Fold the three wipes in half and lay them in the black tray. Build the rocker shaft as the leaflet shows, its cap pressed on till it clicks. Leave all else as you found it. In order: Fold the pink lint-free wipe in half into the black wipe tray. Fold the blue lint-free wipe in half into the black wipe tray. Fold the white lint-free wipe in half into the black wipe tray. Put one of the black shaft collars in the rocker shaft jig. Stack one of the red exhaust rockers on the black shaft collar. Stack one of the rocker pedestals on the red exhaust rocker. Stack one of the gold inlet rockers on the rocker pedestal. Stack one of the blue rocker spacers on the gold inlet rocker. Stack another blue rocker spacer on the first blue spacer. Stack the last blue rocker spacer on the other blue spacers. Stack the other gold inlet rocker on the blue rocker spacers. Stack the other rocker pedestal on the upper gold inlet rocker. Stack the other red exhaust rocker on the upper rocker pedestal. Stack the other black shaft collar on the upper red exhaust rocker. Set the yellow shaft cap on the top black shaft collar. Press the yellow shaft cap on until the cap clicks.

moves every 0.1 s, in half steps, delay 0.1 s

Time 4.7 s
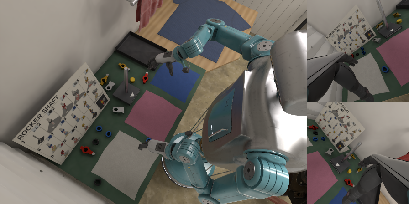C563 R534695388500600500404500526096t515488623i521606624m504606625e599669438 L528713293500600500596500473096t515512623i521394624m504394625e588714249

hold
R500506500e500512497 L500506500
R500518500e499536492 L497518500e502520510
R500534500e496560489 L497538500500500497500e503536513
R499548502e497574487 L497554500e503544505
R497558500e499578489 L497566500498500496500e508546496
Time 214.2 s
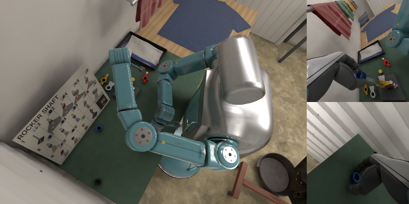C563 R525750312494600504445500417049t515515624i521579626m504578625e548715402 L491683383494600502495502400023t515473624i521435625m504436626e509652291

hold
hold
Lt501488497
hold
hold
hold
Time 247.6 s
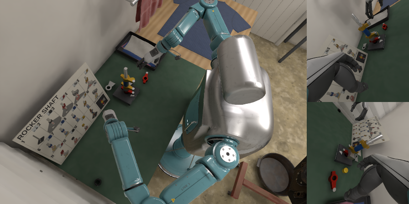C563 R519718413488597521414500450083t515498624i521596625m505596625e591662471 L477714321490599496540500408049t515485625i521421626m504421626e520666235

R471558510500466500500
R449560515500466500500e465500492
R430558520500468500500e446496487
R419550524500468500500
R417540523500468500500
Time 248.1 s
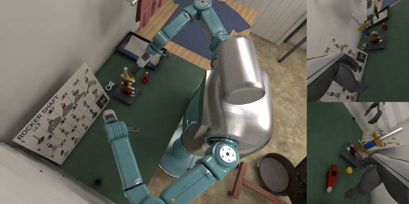C563 R507734416483597516432500427083t515498624i521596625m505596625e586664470 L477714321490599496540500408049t515485625i521421626m504421626e520666235

R423524515500472503500
R429512505500480503500
R430506485500486500500
R427504466500488500500
R427502451502490501500
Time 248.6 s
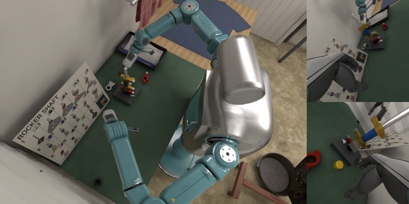C563 R487739416480597512448500415083t515498624i521596625m505596625e569667463 L477714321490599496540500408049t515485625i521421626m504421626e520666235

R433502443502492501500
R444502442500492500500e441506449
R453504444499494502500
R459504443500496503500
R465508441
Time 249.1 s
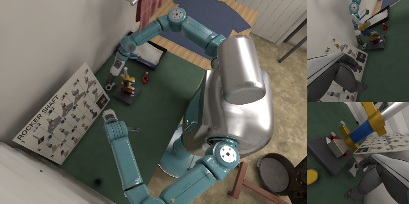C563 R471740402479597511454500411083t515498624i521596625m505596625e552670450 L477714321490599496540500408049t515485625i521421626m504421626e520666235

R473508450500498500500
R481510464500498500500
R491516480
R496522492
R500528500
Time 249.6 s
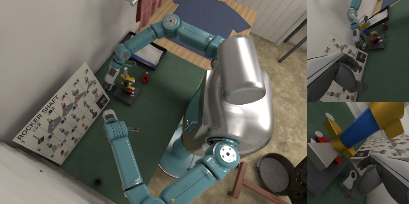C563 R466743392479597511455500410083t515498624i521596625m505596625e545673441 L477714321490599496540500408049t515485625i521421626m504421626e520666235

R500530500e497512495
R500528500
R500520500
R500510500
hold
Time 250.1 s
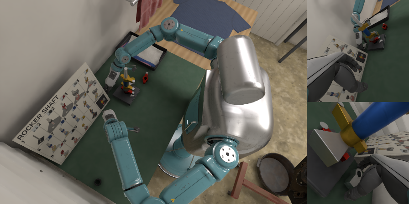C563 R466750392479597511455500411083t515498624i521596625m505596625e544676439 L477714321490599496540500408049t515485625i521421626m504421626e520666235

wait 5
Rt500505500i500494500m500495500
hold
Rt500504500i500494500m500495500
Rt500504500i500494500m500495500
Rt500504500i500494500m500495500
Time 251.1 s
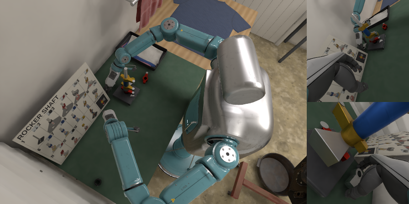C563 R466750392478597511455500410073t515503625i521590625m505591625e544677439 L477714321490599496540500408049t515485625i521421626m504421626e520666235

Rt500504500i500494500m500495500
Rt500504500i500494500m500495500
Rt500504500i500495500m499495500
Rt500504500i500500501m499495500
Rt500499500i500501500m500495500
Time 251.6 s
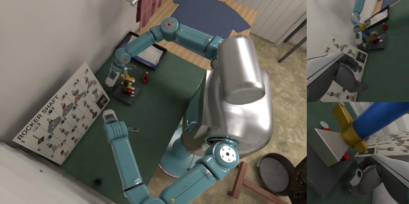C563 R466750392478597511455500410060t515508625i521582625m504583625e544677439 L477714321490599496540500408049t515485625i521421626m504421626e520666235

Rm500495500
Rt500505500i500497500m500499500
Rt500515499i500492499m500498499
Rt501523498i500487499m500495499
Rt501522497i500487498m500493498
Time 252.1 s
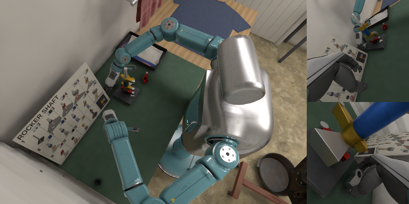C563 R466750392478597511455500410056t515509625i521581625m504580625e544677439 L477714321490599496540500408049t515485625i521421626m504421626e520666235

R500500500t501522497i499485498m500491498
hold
Rt501522497
hold
R500498500
R500486500
R499472502
R500462503
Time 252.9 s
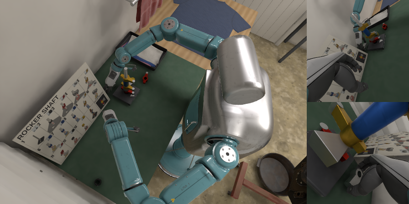C563 R466748392479597511455500410055t515511625i521580625m503580625e544676440 L477714321490599496540500408049t515485625i521421626m504421626e520666235

R504464508
R512474523
R521488540500502500500
R536496560500504500500e539488547
R548498575500506500500e550486556
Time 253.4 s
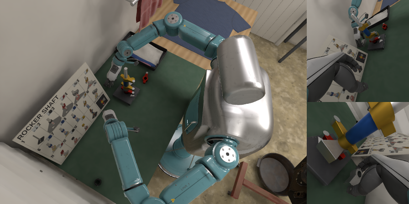C563 R469742398478597511455500411055t515511625i521580625m503580625e548672445 L477714321490599496540500408049t515485625i521421626m504421626e520666235

R556496574500506500500e559486558
R560498566498508499500e562488553
R565496560500514500500
R572498554501520498500
R576498536501522498500
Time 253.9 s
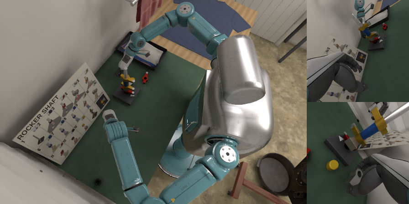C563 R485741416479597513446500416055t515511625i521580625m503580625e563668459 L477714321490599496540500408049t515485625i521421626m504421626e520666235

R579496517498522499500
R586490492498522499500
R593482475500526497500
R590470468501528498500
R581460470500528500500
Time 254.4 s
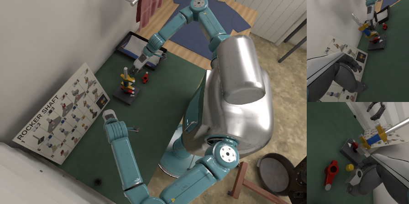C563 R507738417483597517430500429054t515511625i521580625m503580625e582665468 L477714321490599496540500408049t515485625i521421626m504421626e520666235

R556450476500524500500
R528444479500520500500
R510430475500516500500
R502418468498514499500e479464494
R498406465498512499500e467454486
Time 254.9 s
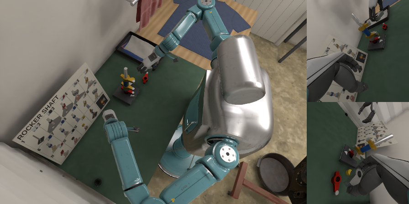C563 R518723410486597520417500444054t515511625i521580625m503580625e590664470 L477714321490599496540500408049t515485625i521421626m504421626e520666235

R495402462500514500500e461448484 Le500496500
R494404459500514500500e458446479
R492408460501512498500
R484416459501510498500
R477424461500508500500
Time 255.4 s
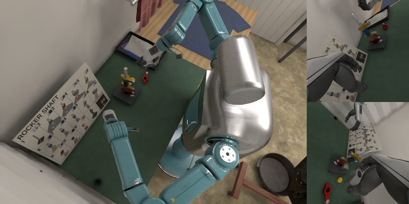C563 R516698400489597521411500454054t515511625i521580625m503580625e580650466 L477714321490599496540500408049t515485625i521421626m504421626e520666235

R465430464500506500500
R454434465500506500500
R447448464500506500500e454460458
R447464467e459468459
R453484472499502502500
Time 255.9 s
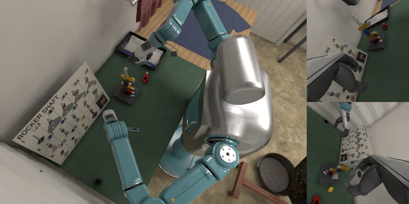C563 R506682390491597522409501459054t515511625i521580625m503580625e568639456 L477714321490599496540500408049t515485625i521421626m504421626e520666235

R456496478
R461504481
R467506484
R476508488
R482508493
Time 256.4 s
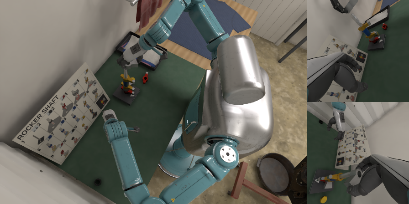C563 R495682385491597522408500460054t515511625i521580625m503580625e559637448 L477714321490599496540500408049t515485625i521421626m504421626e520666235

R490504497
hold
hold
hold
Rt500522497m501492499
hold
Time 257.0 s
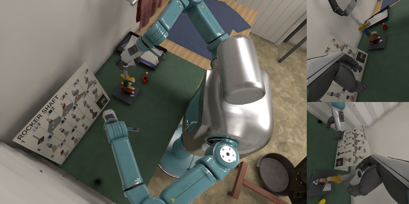C563 R494683384490597522408500460054t515511625i521580625m503580625e557637447 L477714321490599496540500408049t515485625i521421626m504421626e520666235

hold
R500502500
R502506501
R502510501
R500514500
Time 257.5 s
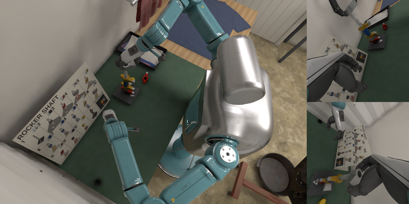C563 R494683384490597522408500460055t515511625i521580625m504580625e558638447 L477714321490599496540500408049t515485625i521421626m504421626e520666235

R500518500
R500518500
R501510498498500499500
hold
hold
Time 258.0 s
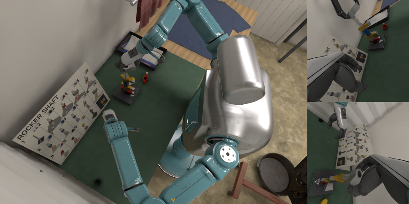C563 R494687384491597521408500460055t515511625i521580625m504580625e557639448 L477714321490599496540500408049t515485625i521421626m504421626e520666235

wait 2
R500510500500494500500
R500520503500488500500
R500528503500480500500
R499528504500474500500e509516515
R499526504500470500500
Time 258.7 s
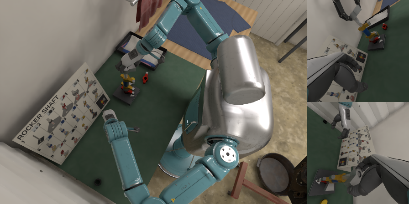C563 R494691384489597520412500452055t515511625i521580625m504580625e557642450 L477714321490599496540500408049t515485625i521421626m504421626e520666235

R499524504500468500500
R499524504500468500500
R499522504500468500500
R499520504500466500500
R499518504500466500500
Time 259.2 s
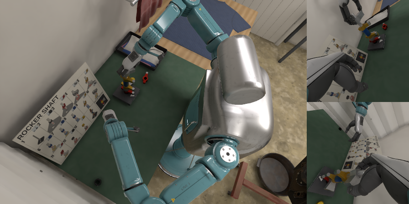C563 R493697385484597517429500429055t515511625i521580625m504580626e560648454 L477714321490599496540500408049t515485625i521421626m504421626e520666235

R499516504500470500500
R500514503500472500500
R500512503500476500500
R499508502500482500500t502522497m501491498
R499508502500490500500
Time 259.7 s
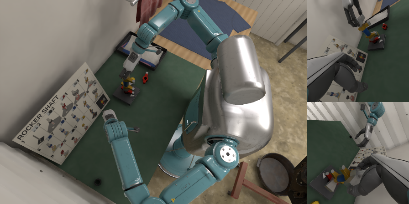C563 R493701386480597511451500413055t515511625i521580625m504580625e561653456 L477714321490599496540500408049t515485625i521421626m504421626e520666235

R500506500
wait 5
R500500500t501511499i500493499m500496499
Rt500499500i500499500m500499500
Ri500501500m500501500
Rt500499500i500502500m500502500
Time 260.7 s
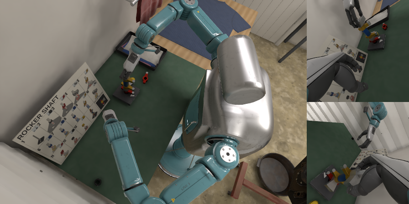C563 R493703386479597511454500411056t516510625i521581625m504580625e560655456 L477714321490599496540500408049t515485625i521421626m504421626e520666235

Rt500499500i500502500m500502500
Rt500498500i500502500m500503500
Rt500493500i500508500m500509500
Rt500489500i500513500m500513500
Rt500492500
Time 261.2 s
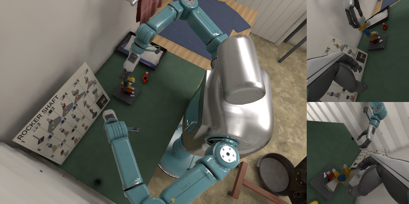C563 R493703386479597511454500411065t516506625i521586625m504586626e560655456 L477714321490599496540500408049t515485625i521421626m504421626e520666235

hold
hold
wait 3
R507494498
R513486493500498500500
R523478488e507480501
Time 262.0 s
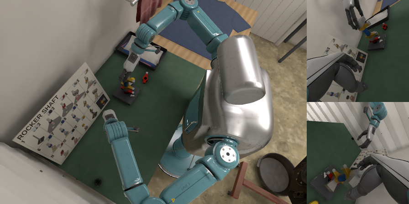C563 R493702386479597511454500411083t516498625i521596625m504596625e561654456 L477714321490599496540500408049t515485625i521421626m504421626e520666235

R532476482500498503500
R541480482500498503500
R546488481502496501500
R550490479502494501500
R555494477502494501500
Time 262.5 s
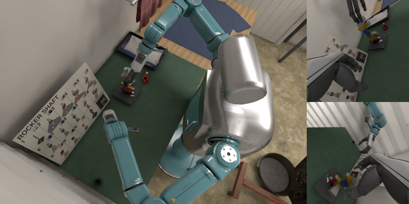C563 R502697382477597511457500410083t516498625i521596625m504596625e564650457 L477714321490599496540500408049t515485625i521421626m504421626e520665235

R548496482500494500500
R534498489
R518500494
R505500497500500500500
hold
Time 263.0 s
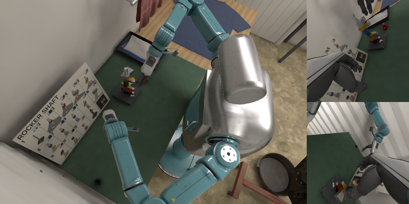C563 R512696378476597510460500408083t516498625i521596625m504596625e566650459 L477714321490599496540500408049t515485625i521421626m504421626e520665235

hold
hold
B499496500
B495485500
B491473500
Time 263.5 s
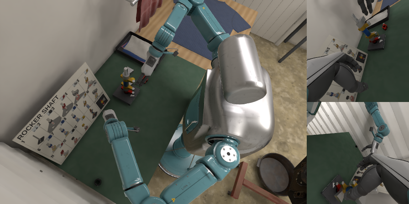C563 R512696379476597511460500408083t516498625i521596625m504596625e566650459 L477714322491599496540500408049t515485625i521421626m504421626e520665236

B490469499
B493477499
hold
hold
hold
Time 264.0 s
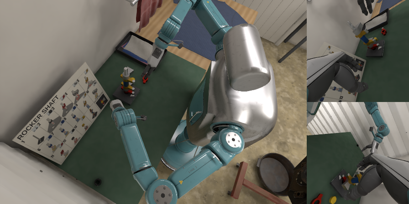C563 R518696390476597510460500408083t516498625i521596625m504596625e573650470 L483714333490599496539500408049t515485625i521421626m504421626e526665247

hold
hold
hold
hold
R504512511500498500500t500495500i500505500m500505500 L494504479500494500500t500501500m500499500
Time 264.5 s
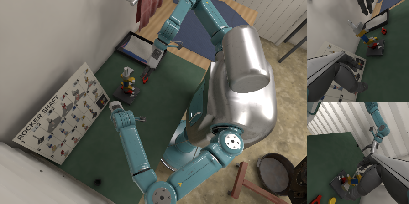C563 R518696389476597510460500408083t516498625i521596625m504596625e572650470 L482714332490599496540500408049t515485625i521421626m504421626e526665246

R509526528500496500500t500493500i500504501m500507500 L487508456500486500500
R513540539500492500500i500504500 L480512432499480502500
R515548545500490500500i500502500 L476516419499474502500
R515552545500490500500 L475520413499472502500
R513554541500490500500 L477520414499472502500
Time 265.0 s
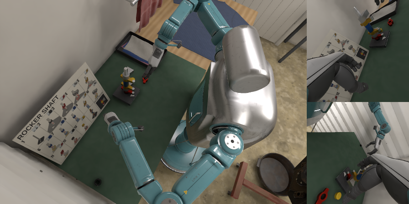C563 R521705397476597509465500406096t516491624i522602625m504602626e579655474 L478717317491599494554500416050t515486625i521421626m504421626e531666239

R508556535500492500500 L477522417499472502500
R506556531501492498500 L476522421499472502500
R504556527501494498500 L478524426499472502500e526498477
R503556525500494500500e513514506 L480526427499472502500
R498556524500494500500e510516503 L480526430499472502500
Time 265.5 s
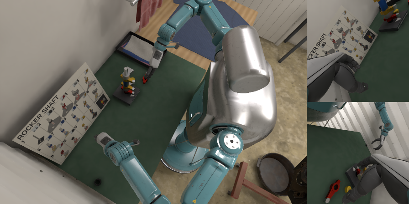C563 R523720405475597507472500404096t516491624i522603625m504603626e586663478 L472723296491599491573500432050t515486625i521421626m504421626e541668230

R495554522502494501500e506518502 L482526434497474500500
R494558521500494500500e498518499 L482528439499478502500
R492558519500494500500e494518498 L484532438500478500500
R489552514e493520497 L484532441500480500500
R490548510500496500500 L487532443500480500500
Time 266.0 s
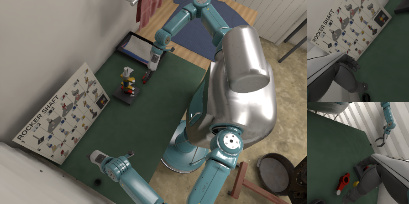C563 R521735411475597506478500403096t516491624i522603625m504603626e587668479 L468730279493599489587500450050t515486625i521421626m504421626e546669226

R491536508 L487534446499480502500
R493528505500498500500 L488536449499480502500
R496514502 L491536454500480500500
L492532462500482500500
L494524472500486500500
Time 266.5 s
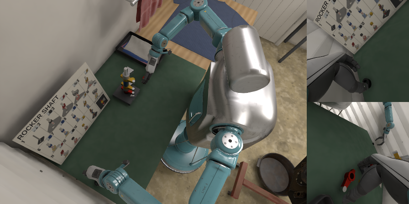C563 R519742412475597505479500402096t516491624i522603625m504603626e585672478 L465740265495599488594500466050t515486625i521421626m504421626e548671225

L495518481500492500500
L499510489500496500500
hold
hold
hold
hold
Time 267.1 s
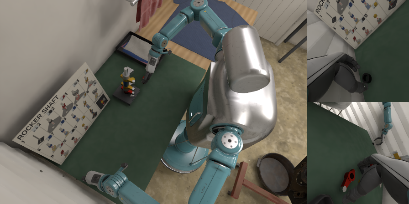C563 R519742412475597505479500402096t516491624i522603625m504603626e585672478 L464743262496599487596500472050t515486625i521421626m504421626e548672225

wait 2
R500506500 L500506500
R500514500 L498512499
R500520500 L498520499
R499524502 L500524500
R500526503 L500526500
R502526501 L498524499
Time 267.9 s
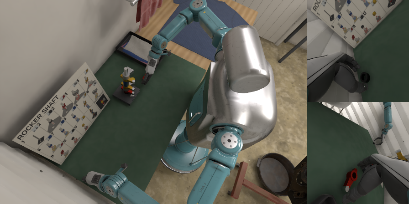C563 R519746412475597505479500402096t516491624i522603625m504603626e584673477 L464746261496599487596500472050t515486625i521421626m504421626e548673226

R500520500 L498520499
R500512500 L500512500
R500504500 L500506500
R500502500
hold
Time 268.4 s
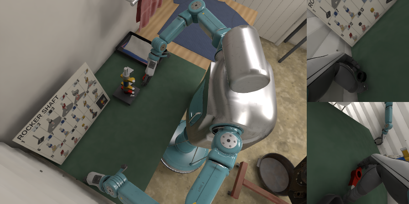C563 R519750413475597505479500402096t516491624i522603625m504603626e584675477 L464751261496599487596500472050t515486625i521421626m504421626e547675226

hold
hold
Rt500508501i499495500m500496500 L500498500t500495500i500505500m500506500
hold
Ri500496500m500495500 Lt500495500i500505500m500506500
Rt499504500i500496500m500495500 Lt500495500i500506500m500506500
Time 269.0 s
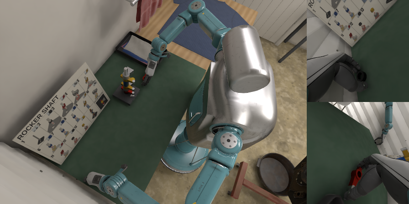C563 R519750413475597505479500402086t516498625i521598625m504599625e584675477 L464750261496599487596500472042t515482625i521425626m504426626e547675226

Rt499503500i500495500m500495500 Lt500495500i500506500m500506500
Rt500504500i500501500m500495500 Lt500495500i500506500m500506500
Rt500499500i500502500m500495500 Lt500495500i500506500m500506500
Rt500504501i500496501m500499500 Lt500494500i500506500m500506500
Rt500511501i500491501m500497500 Lt500499500i500501500m500506500
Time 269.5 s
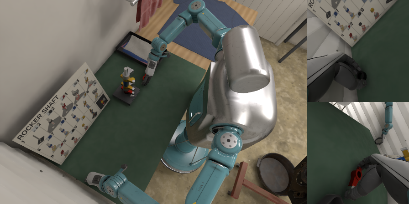C563 R519750413475597505479500402082t515499624i521597625m504594625e584675477 L464750261496599487596500472027t515476625i521433626m504434626e547674226

Rt500519501i500487501m500496500 Lt500493498i500505499m501502499
Rm500495500 Lt501485496i500509497m501503498
Rt501517500
Rm501497500 Lm500504498
Ri498487501
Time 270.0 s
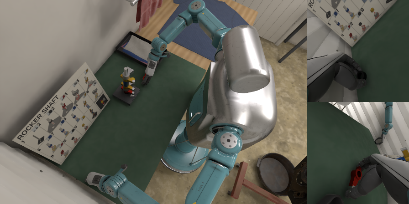C563 R519750413475597505479500402076t514502625i522595626m503591626e584675477 L464750261496599487596500472025t516475625i521434626m504435626e547674226

hold
hold
R500490500 L500490500t501485496i499509497
R500478500500502500500 L502480501m500505498
R498466499500504500500 L502466501i499510497
R501458498500506500500 L503460505
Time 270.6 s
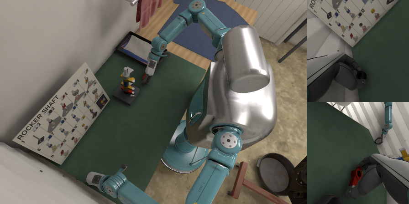C563 R519748413475597505479500402075t514503625i521595626m504591626e584674477 L464749261496599487596500472025t516474624i521434625m504435625e547674226

R504452495500516500500e512474507 L504454514500510500500t501485496
R508450493500524500500 L507452526500520500500i500511497
R514450489500528500500 L509450543500524500500t501484496
R519448487500530500500 L513448560500528500500
R521446484500532500500t503515500 L516446575500528500500m501506498
